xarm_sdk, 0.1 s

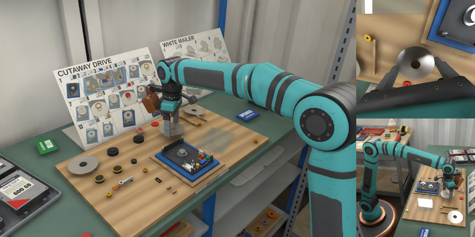R 736 -209 55, 0 0 -100, -33 94 0, 94. Base. Camera 170 556 647, 50 -71 -51, -81 -58 1
arm.set_servo_cartesian([735.6, -208.9, 54.8, 180.0, 0.0, -160.8])
arm.set_gripper_position(725)
base.move(0.0, 0.0, 0.0)

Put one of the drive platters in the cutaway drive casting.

arm.set_servo_cartesian([714.3, -191.2, 89.3, 179.9, 0.0, -163.8])
arm.set_gripper_position(682)
base.move(0.0, -0.1, 0.0)
